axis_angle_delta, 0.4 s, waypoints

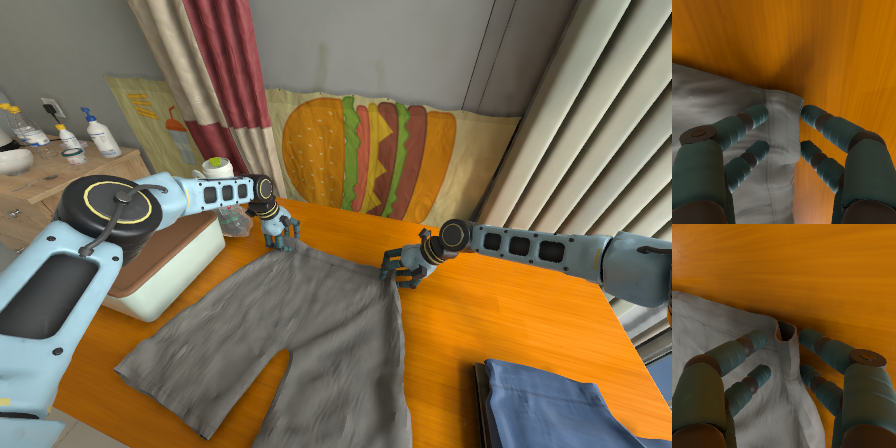R 575 -73 29, 16 53 -84, -9 -84 -54, 25, tips 19 -21 131, 19 20 131, -19 20 131, -19 -20 131. L 658 231 31, 21 -19 -96, 93 -27 26, 27, tips 19 22 131, 19 -21 131, -19 -22 131, -19 22 131. Base. Head 8 40. Camera 139 12 558, 76 11 -65, 14 -99 0

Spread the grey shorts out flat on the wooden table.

right position: -0.6 -2.8 0.0; gripper: 3.2; thumb: 0.0 -0.3 0.0; index: 0.0 0.5 0.0; middle: 0.0 0.5 0.0; ring: 0.0 -0.5 0.0
left position: 2.8 0.0 0.2; rotation: -0.33 -0.94 -0.11 7.0; gripper: 3.7; thumb: 0.0 0.6 0.0; index: 0.0 -0.6 0.0; middle: 0.0 -0.5 0.0; ring: 0.0 0.5 0.0
